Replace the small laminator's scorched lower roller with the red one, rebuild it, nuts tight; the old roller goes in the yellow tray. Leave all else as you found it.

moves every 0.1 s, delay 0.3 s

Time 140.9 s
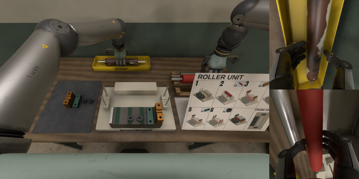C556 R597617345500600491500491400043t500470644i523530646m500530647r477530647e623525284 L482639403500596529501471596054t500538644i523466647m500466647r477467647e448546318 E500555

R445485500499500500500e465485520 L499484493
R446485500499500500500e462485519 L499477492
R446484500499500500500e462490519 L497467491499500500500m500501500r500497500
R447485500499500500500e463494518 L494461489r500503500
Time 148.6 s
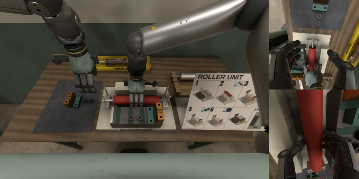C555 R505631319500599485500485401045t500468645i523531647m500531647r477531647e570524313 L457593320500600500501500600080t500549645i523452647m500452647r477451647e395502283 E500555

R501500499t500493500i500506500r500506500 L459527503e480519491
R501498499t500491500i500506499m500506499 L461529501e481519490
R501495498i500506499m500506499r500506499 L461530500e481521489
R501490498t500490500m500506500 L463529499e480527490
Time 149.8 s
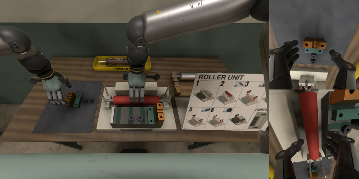C555 R505617318500599484500484401057t500461644i523536646m500536646r477536646e573516309 L412626325500600500501500600089t500554645i523448647m500447647r477448647e370529271 E500555

R517485482503500495500t500488500i500511500m500511500r500511500
R524493476505499493500e504481487 L501498499
R529500470506499491500e501477484
R532503467506500490500e500483488
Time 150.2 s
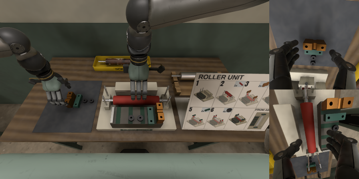C555 R508605316503599486499486401074t500454644i523545646m500546647r477546647e575509305 L411627325500600500501500600089t500554645i523448647m500447647r477448647e369530270 E500555

R531504468505500490500e499489492
R527504474504499491500
R522503479504499493500
R514501486502500496500
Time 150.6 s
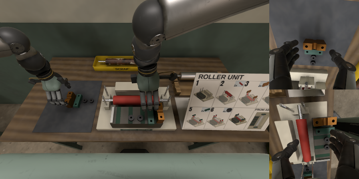C555 R520604304515599494499494400089t500446644i523552646m500552647r477553647e577501299 L411626326500600500501500600089t500554645i523448647m500447647r477448647e369530270 E500555

R509501491501500497500
hold
hold
R501499499
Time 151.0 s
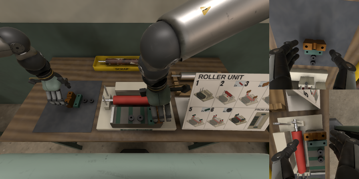C555 R529605295525597500499500400089t500446644i523552646m500553647r477553647e577498297 L411626326500600500501500600089t500554645i523448647m500447647r477448647e369530270 E500555

hold
hold
hold
hold
hold
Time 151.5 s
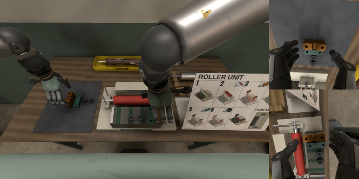C555 R530605294526597500499500400089t500446644i523552646m500553647r477553647e576498297 L411626326500600500501500600089t500554645i523448647m500447647r477448647e369530270 E500555

hold
Lt500501500i500496500m500499500r500497500
Lt500507501i500484499m500493501r500484499
Lt500514501i500470495m500486501r500470495
Lt500518500i500460486m500482500r500459487
Lt500513500i500465483m500486499r500465483
Lt500510499r500479487
Lt500505499m500497499r500490492
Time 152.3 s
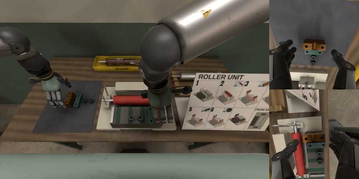C555 R530605294526597500499500400089t500446644i523552646m500553647r477553647e576498297 L411626326500600500501500600108t500563646i523427645m500437648r477427645e369530270 E500555

Li500496497
hold
Rt500498501i500504501m500502500r500503500
Rt500493502i500516499m500507501r500513499
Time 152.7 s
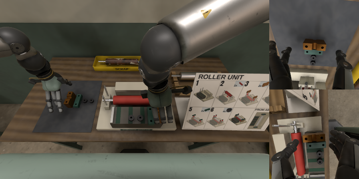C555 R530605294526597500499500400089t500446644i523552646m500553647r477553647e576498297 L411626326500600500501500600126t500575645i523399630m500426647r477398630e369530270 E500555

Rt500487502i500529495m500514501r500533493
Rt500485501i500540487m500518500r500537490
Rt500486499i500534485m500514499r500532487
Rt500490498i500522487m500508499r500519489
Ri500510492r500510492
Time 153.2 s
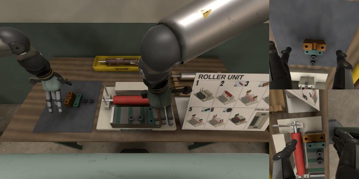C555 R530605294526597500499500400108t500437646i523573645m500563648r477574644e576498297 L411626326500600500501500600126t500575645i523397629m500426646r477397629e369530270 E500555

Rr500507494
Rt500498500
R501505499t500505500m500496500r500503498 L501504499t500497500m500504500
R501514499t500509500m500492500 L501514499t500493500m500507500
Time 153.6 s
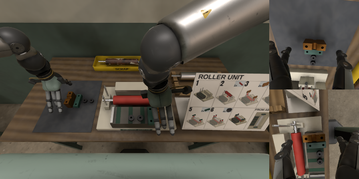C555 R530605294526597500499500400126t500426645i523602630m500574646r477599632e576498297 L411626326500600500501500600126t500575645i523397629m500426646r477397629e369530270 E500555

R501520500t500512500m500490500 L501519499t500490500m500510500e500514507
R501519500t500510500m500490500 L501518500t500489500m500510500e500513506
R500516499t500509500m500490500 L501515499t500491500m500511500e500509504
R501514498t500507500m500489500 L501513498t500492500m500511500e501510505
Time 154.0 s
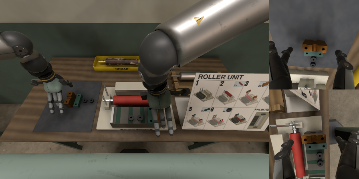C555 R530610294526596500499500400119t500431645i523600631m500568647r477603629e575500299 L411631326500600500501500600121t500571646i523397629m500432647r477397629e369531272 E500555

R501509498t500506500m500488500 L501509498t500494499m500511500e500507503
R501504499t500505500m500488500 Lt500494499m500511500e500505502
Rt500506500m500489500 Lt500494499m500512500
Rt500507499m500495500 L501499499t500493500m500505500
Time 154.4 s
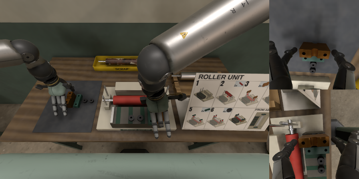C555 R530617294526596500499500400097t500441645i523600631m500555647r477603629e572504302 L411638326500600500501500600098t500560646i523397629m500445647r477397629e369536273 E500555

Rt500508499m500500499 Lt500492500m500505500
Rt500509500m500501500 Lt500491500m500499500
Rt500505500m500499500 Lt500491500
Rt500508500i500501499m500480498r500498502 Lt500496500i500501501m500513499r500501501
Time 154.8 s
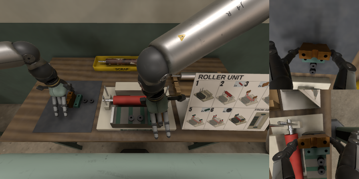C555 R530617294526597500499500400081t500448645i523600631m500546647r477603629e572505303 L411638326500600500501500600081t500553645i523397629m500454647r477397629e369538273 E500555

Rt500524497i500498501m500456489r500495504 Lt500480498i500504504m500539491r500505504
Rt500540491i500495504m500438475r500494505 Lt500464493i500506505m500559477r500506505
Rt500541490i500494505m500440474r500494505 Lt500459490i500507505m500561473r500506505
Rt500543488i500495504r500494505 Lt500457489i500508506r500506505
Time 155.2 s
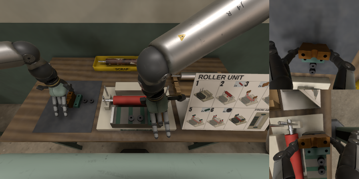C555 R530617294526597500499500400075t500452645i523600632m500545646r477602630e572505303 L411638326500600500501500600076t500549645i523397629m500455647r477398629e369538273 E500555

Rt500539491i500497502m500445478r500494505 Lt500461491i500505504m500556477r500506505
Rt500535493i500497502m500448481r500493505 Lt500465493i500503502m500553480r500507505
Rt500532494m500451484 Lt500467494m500550482r500507505
Rt500530495i500497502m500453486 Lt500469495m500548484r500504503
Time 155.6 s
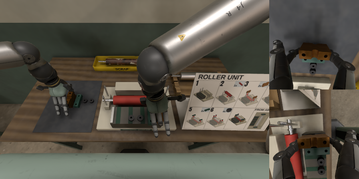C555 R530617294526597500499500400073t500453645i523592638m500543646r477595636e572505303 L411638326500600500501500600073t500548645i523409639m500457646r477405635e369538273 E500555

Rt500529496m500455487r500497502 Lt500470495i500501501m500547485r500504502
Rt500528496r500496502 Li500503502m500546486r500501500
Rm500456487r500497502 Lt500471496
Li500501500m500545486r500503502
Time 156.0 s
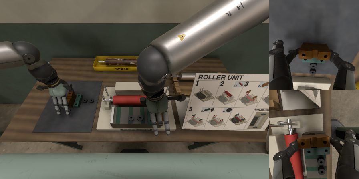C555 R530617294526597500499500400073t500453645i523589640m500544646r477589640e572505303 L411638326500600500501500600073t500548645i523411640m500457646r477411640e369538273 E500555

Rm500455487r500497501 Lr500506503
R501500500r500499500 L501498501i500500499r500505503
Li500504502
Rt500529495r500497501 Li500506503m500546486r500502501
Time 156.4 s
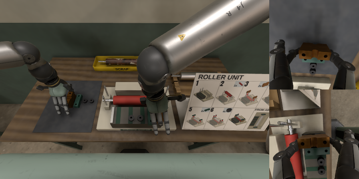C555 R530617294526597500499500400073t500453645i523587641m500544646r477586642e572505303 L411638326500600500501500600073t500548645i523414642m500457646r477414641e369538273 E500555

hold
Rr500495502 Li500505502
R501499500r500496502 L501497500
R501495499 L501494500
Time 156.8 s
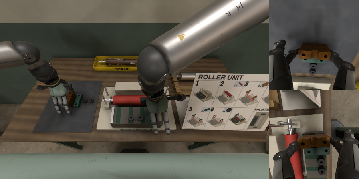C555 R530617295526597500499500400073t500453645i523587641m500544646r477583643e572505303 L411638326500600500501500600073t500548645i523418643m500457647r477418644e369538274 E500555

R501489499 L502488500
R501479499 L505478499t500469495i500501501m500546485r500501500
R502470498 L510470498t500460491m500556477
R503461501e512475478 L516460498t500456489i500501500m500560472r500501500
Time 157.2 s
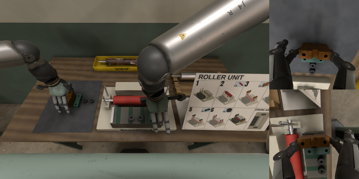C555 R530616294526597500499500400073t500453645i523587641m500544647r477579645e573505303 L411638326500600500501500600073t500549645i523422645m500458647r477419644e369537273 E500555

R504458506e510468469 L523456499t500455488m500561471r500502501
R507462515e511473471 L529454500e514475511
R510470523e510483480 L533457500e519468513
R512476531e505485482 L535458500e522464512
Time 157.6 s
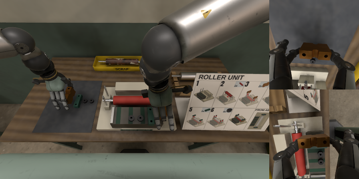C555 R531603296526597500499500400073t500453645i523587641m500544647r477578645e577498296 L416624326500600500501500600073t500549645i523423645m500458647r477421644e370533272 E500555

R514482534e501487485 L537458499e525462510
R513487530500500500500e500494493 L537461497e526464508
R511490525e500498498 L540463495e527469509
R507493516e499500500 L543468492e529470509
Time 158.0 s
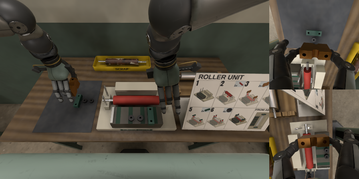C555 R535592307526597500499500400073t500453645i523587641m500544647r477578645e581488286 L430607326500600500501500600073t500549645i523423645m500459647r477422645e377520276 E500555

R504495509501500500500e498500501 L544474490e531470507
Re499500501 L545479488e530476509
L543484487e527484511
L536488489e523489510
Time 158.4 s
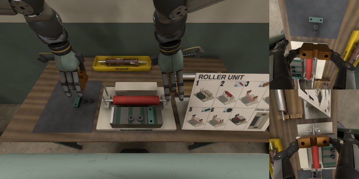C555 R539589317526597499499500400073t500453645i523587641m500544647r477578645e581487284 L448593323500600500501500600073t500549645i523423645m500459647r477422645e388506279 E500555

L528491491e518493508
R500497499 L519494493e513496506
R500497499 L510496495e507498503
L504496497e503499501
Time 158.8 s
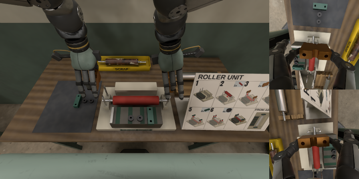C555 R539589318526597500499500400073t500453645i523587641m500544647r477578645e581487284 L464588318499600500501500600073t500549645i523423645m500459647r477422645e399498283 E500555

Le501500501
hold
hold
hold
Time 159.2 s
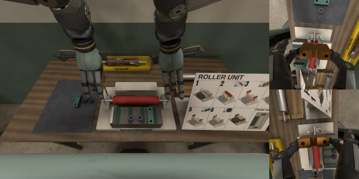C555 R539589318526597500499500400073t500453645i523587641m500544647r477578645e581487284 L468587317500600499501501600073t500549645i523423645m500459647r477422645e403497284 E500555

hold
hold
R500497497 L500498498
hold
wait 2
